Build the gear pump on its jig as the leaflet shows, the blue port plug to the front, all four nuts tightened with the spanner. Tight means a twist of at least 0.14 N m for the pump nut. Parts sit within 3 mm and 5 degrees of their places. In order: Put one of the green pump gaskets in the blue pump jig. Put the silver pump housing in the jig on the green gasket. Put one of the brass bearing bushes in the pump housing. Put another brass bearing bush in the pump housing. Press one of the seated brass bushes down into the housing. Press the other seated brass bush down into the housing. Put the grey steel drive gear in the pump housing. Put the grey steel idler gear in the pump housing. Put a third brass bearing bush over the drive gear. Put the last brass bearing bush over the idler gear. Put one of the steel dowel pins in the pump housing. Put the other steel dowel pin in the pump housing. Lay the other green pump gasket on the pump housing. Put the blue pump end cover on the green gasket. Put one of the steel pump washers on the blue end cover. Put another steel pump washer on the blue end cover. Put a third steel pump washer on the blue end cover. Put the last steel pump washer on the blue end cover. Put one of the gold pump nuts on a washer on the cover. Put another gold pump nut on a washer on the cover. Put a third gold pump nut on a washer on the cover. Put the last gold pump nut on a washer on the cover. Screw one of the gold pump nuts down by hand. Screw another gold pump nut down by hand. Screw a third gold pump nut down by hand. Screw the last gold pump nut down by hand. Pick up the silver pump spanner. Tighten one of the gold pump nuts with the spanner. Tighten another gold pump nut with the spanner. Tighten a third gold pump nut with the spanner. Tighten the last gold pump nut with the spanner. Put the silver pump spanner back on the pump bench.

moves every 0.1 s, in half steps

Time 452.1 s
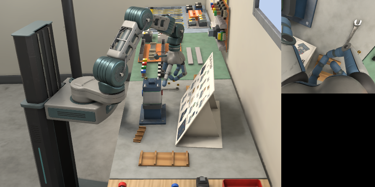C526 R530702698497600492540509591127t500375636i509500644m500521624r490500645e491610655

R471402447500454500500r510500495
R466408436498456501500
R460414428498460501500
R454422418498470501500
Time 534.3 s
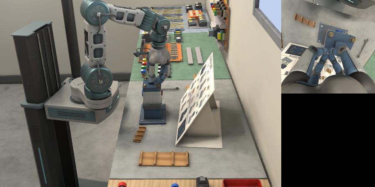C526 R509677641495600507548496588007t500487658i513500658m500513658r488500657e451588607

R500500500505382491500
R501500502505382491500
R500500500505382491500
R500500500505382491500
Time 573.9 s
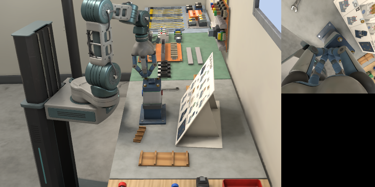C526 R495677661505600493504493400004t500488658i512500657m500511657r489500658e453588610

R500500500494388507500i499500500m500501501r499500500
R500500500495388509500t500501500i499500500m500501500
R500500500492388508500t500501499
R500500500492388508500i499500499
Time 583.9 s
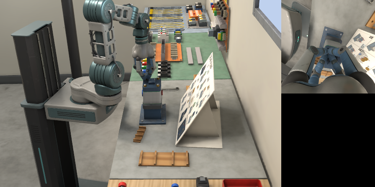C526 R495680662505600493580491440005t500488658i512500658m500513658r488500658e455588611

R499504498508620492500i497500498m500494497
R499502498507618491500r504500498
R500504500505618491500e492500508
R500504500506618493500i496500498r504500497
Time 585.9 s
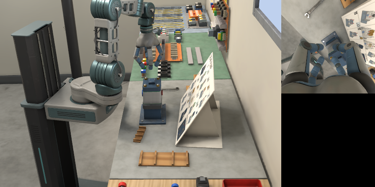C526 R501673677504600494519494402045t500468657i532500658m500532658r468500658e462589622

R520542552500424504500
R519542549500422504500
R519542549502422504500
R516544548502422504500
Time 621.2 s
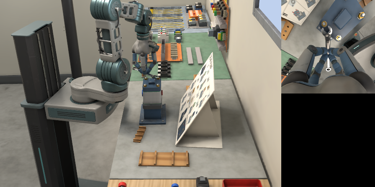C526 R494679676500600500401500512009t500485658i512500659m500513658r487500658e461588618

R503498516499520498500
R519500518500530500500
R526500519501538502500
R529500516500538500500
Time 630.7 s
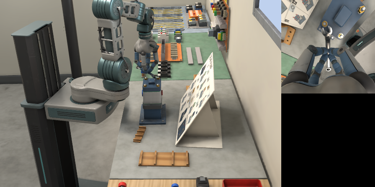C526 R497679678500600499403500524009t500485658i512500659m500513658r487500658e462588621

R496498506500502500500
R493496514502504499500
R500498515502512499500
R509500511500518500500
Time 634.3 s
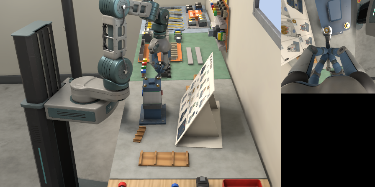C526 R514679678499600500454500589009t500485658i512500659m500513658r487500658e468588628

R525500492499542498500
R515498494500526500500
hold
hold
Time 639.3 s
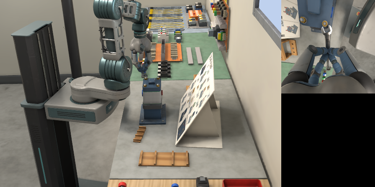C526 R491679683500600500423500563009t500485658i512500659m500513658r487500658e463588622

R503500497
R504500494500502500500
R503498492
R502500490
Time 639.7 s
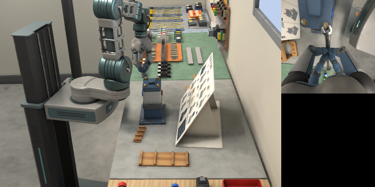C526 R492679682499600500423500564009t500485658i512500659m500513658r487500658e463588622

R502500490
R503500492
R505500491
R505500491
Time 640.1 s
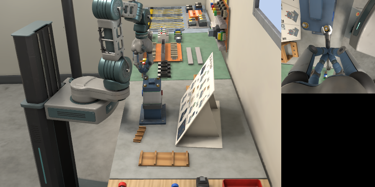C526 R493679680499600500424500564009t500485658i512500659m500513658r487500658e462588620

R502498495
hold
hold
hold
R511500500500518500500
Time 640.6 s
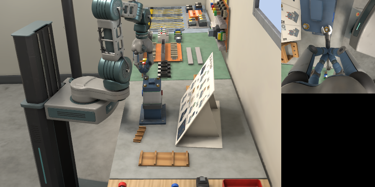C526 R493679679499600500424500565009t500485658i512500659m500513658r487500658e462588620

R522500499500536500500
R528500499500544500500
R530500498500544500500
R528500494500544500500
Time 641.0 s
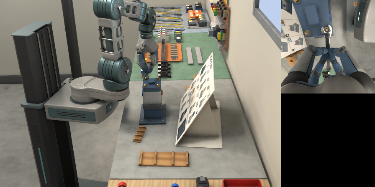C526 R499679679499600500449500586009t500485658i512500659m500513658r487500658e463588622

R527500493499544498500
R527500491499546498500
R526500489500546500500
R524500485502544499500
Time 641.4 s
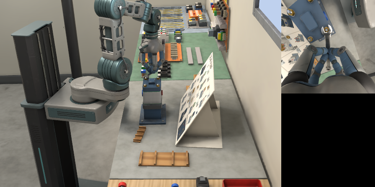C526 R505679677499600500481500598009t500485658i512500659m500513658r487500658e464588624

R522500484502540499500
R513500490500526500500
R506500498
hold
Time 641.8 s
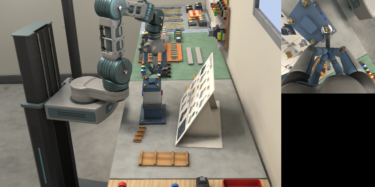C526 R507679675499600500497500600009t500485658i512500659m500513658r487500658e464588624

hold
R508500492499514498500
R515500485499532498500
R516500482500538500500
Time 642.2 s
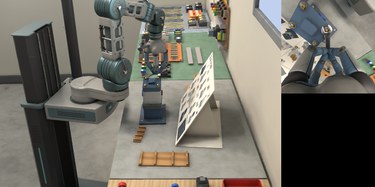C526 R509679673499600500511500599009t500485658i512500659m500513658r487500658e464588624

R515500480500538500500
R514500481500538500500
R511500480500536500500
R507500486500522500500
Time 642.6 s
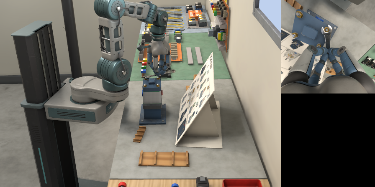C526 R512679669499600500537501593009t500485658i512500659m500513658r487500658e464588623

hold
hold
hold
R504500509500494500500
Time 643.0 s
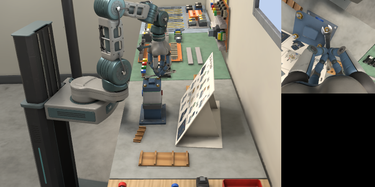C526 R512679669499600500538501593009t500485658i512500659m500513658r487500658e464588623

R510500518500490500500
R517498523500492500500
R520498526502492499500
R504498531502478499500
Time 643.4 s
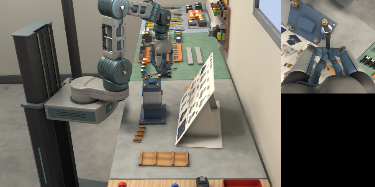C526 R515679674499600500530500595009t500485658i512500659m500513658r487500658e467588627

R488498533499460498500
R471498534499448498500
R460500534500440500500
R456500530500438500500
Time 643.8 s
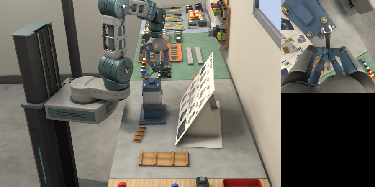C526 R509679682499600499491501600009t500485658i512500659m500513658r487500658e468588629

R453498527500438500500
R450498519501438502500
R451500512501440502500
R459500507501450502500
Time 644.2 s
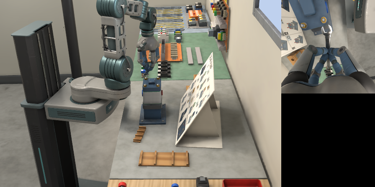C526 R498679685499600499448500585009t500485658i512500659m500513658r487500658e466588627

R470500500500462500500
R482500493500476500500
R492500486501490502500
R500500489501496502500
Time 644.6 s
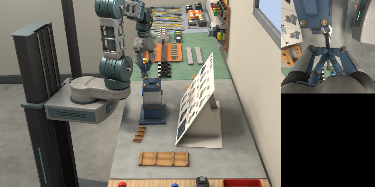C526 R495679684499600500436500577009t500485658i512500659m500513658r487500658e464588625

hold
hold
hold
R493500509499498498500
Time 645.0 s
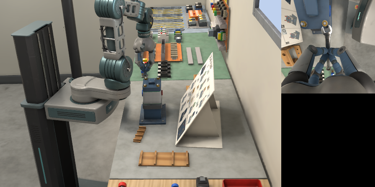C526 R495679684499600500435500576009t500485658i512500659m500513658r487500658e464588624

R487500516499492498500
R481500512499484498500
R480500500500478500500
R486500488500482500500
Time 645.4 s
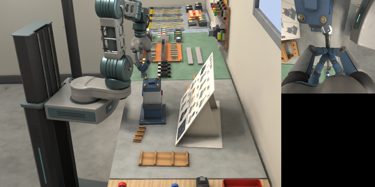C526 R491679685500600499426501567009t500485658i512500659m500513658r487500658e464588624

R498500486
R502500490
R502500495
hold
hold
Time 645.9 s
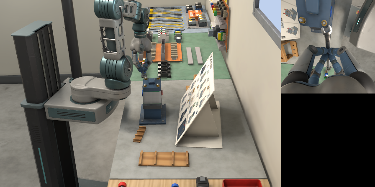C526 R491680683500600499425501566009t500485658i512500659m500513658r487500658e463588623

hold
R500498500
R502498499501500502500
hold
R503498497
R502498495
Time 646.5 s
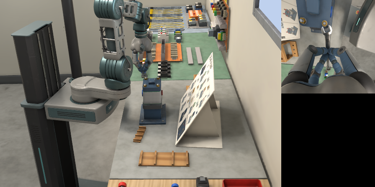C526 R492679683499600499425500566009t500485658i512500659m500513658r487500658e463588623

R501498493
R503500492
R503500492
R502500490
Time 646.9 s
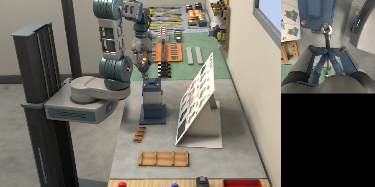C526 R492679682499600500425500566009t500485658i512500659m500513658r487500658e463588622

R502498490
R504498489
R503500492
R502500495
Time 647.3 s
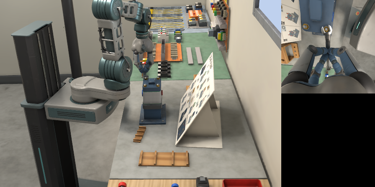C526 R493679679499600499425500566009t500485658i512500659m500513658r487500658e462588620

hold
hold
hold
R511500500500518500500
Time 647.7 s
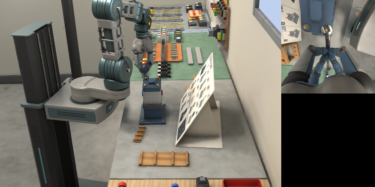C526 R493679679499600499426500567009t500485658i512500659m500513658r487500658e462588620

R522500499500536500500
R528500499500544500500
R529500496500544500500
R528498494502544499500
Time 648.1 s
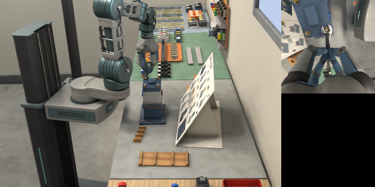C526 R499679679499600500451500587009t500485658i512500659m500513658r487500658e463588622

R527500493500544500500
R526500489499544498500
R526500489499546498500
R524498485500546500500
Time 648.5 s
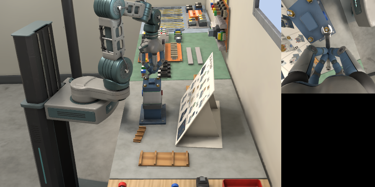C526 R505679677499600500483500599009t500485658i512500659m500513658r487500658e464588624

R523500483500540500500
R513500490500524500500
R503500497
hold
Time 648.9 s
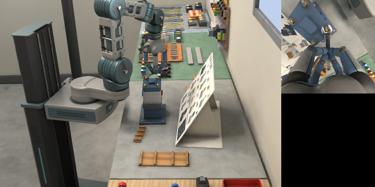C526 R507679675499600500499500600009t500485658i512500659m500513658r487500658e464588624

hold
R506500493500516500500
R514500487500530500500
R516500482500536500500
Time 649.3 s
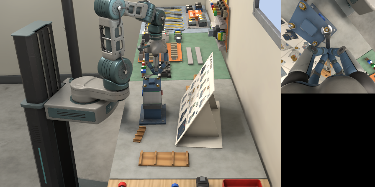C526 R509679673499600500513500599009t500485658i512500659m500513658r487500658e464588624

R514500481500536500500
R512500482499534498500
R512500482499532498500e502500488
R506500489500520500500
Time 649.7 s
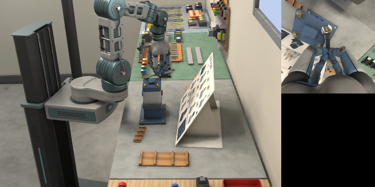C526 R512679669499600500537500593009t500485658i512500659m500513658r487500658e464588622

R502500495502508499500
hold
hold
R503500507500494500500
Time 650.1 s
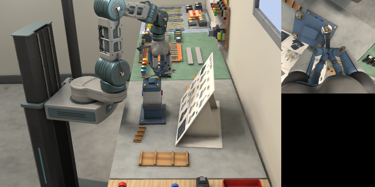C526 R512679669499600501538500593009t500485658i512500659m500513658r487500658e464588622

R507500517500488500500
R515498524500490500500
R520498526500492500500
R506498530500480500500
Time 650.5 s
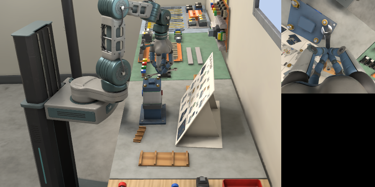C526 R515679674499600500530500595009t500485658i512500659m500513658r487500658e467588626

R488498533501462497500
R471498534501448497500
R462500534500440500500
R456500530500436500500
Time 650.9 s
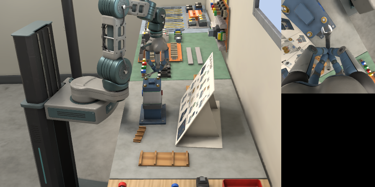C526 R509679682500600500490500600009t500485658i512500659m500513658r487500658e468588628

R452498525500436500500
R450498519500438500500
R451500512501440502500
R457500507501450502500
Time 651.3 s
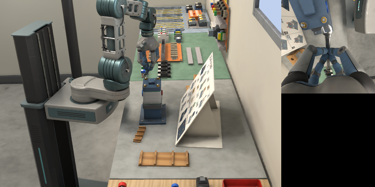C526 R498679685499600500447499585009t500485658i512500659m500513658r487500658e466588627

R467500499500462500500
R482500493500476500500
R494500487
R500500489500498500500
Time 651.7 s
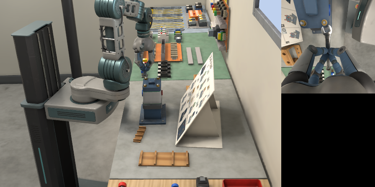C526 R495679684500600500435500576009t500485658i512500659m500513658r487500658e464588624

hold
hold
hold
R495498509498496501500
R490498517498492501500
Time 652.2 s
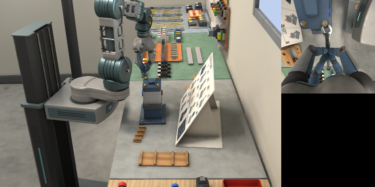C526 R494679684500600500434500575009t500485658i512500659m500513658r487500658e464588624

R486500513498484501500
R483500501500478500500
R489500489501484502500
R497500484
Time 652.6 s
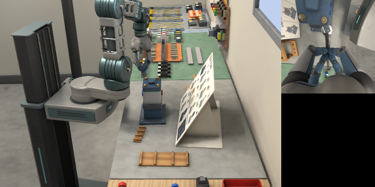C526 R491679685499600499425500567009t500485658i512500659m500513658r487500658e464588624

R502500488500498500500
hold
R500500500
hold
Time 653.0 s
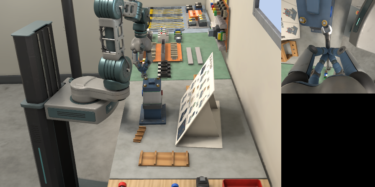C526 R492679683499600499425500566009t500485658i512500659m500513658r487500658e464588623

hold
R502498499500502500500
R504500498
R502500495502502499500
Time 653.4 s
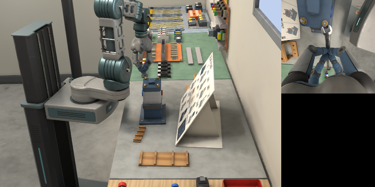C526 R492679683499600499425500567009t500485658i512500659m500513658r487500658e464588623

R501500493
R502498490
R505500491
R503500492
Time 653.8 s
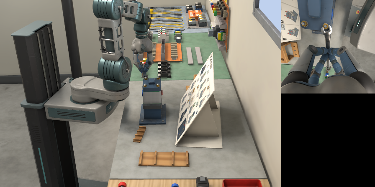C526 R493679681499600500426500567009t500485658i512500659m500513658r487500658e463588621

R502500490
R502500490
R503500492
R502498495
